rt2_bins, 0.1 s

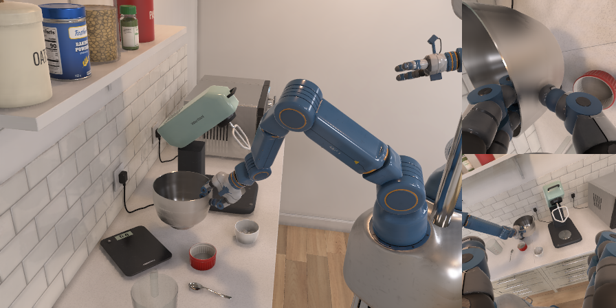R 276 -153 1533, 70 66 -28, 55 -75 -37, 115, tips 0 -72 116, 15 70 117, -15 70 117. L 519 412 1115, 60 34 -72, -63 -36 -69, 4, tips 0 11 115, 15 -16 117, -15 -16 117. Camera -432 1076 1835, 71 -55 -43, -59 -80 5

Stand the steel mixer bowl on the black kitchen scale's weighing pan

0 128 128 128 128 128 128 0 128 128 128 128 128 128 128 128 128 131 145 127 127 128 138 255 128 128 128 128 128 128 128 128 128
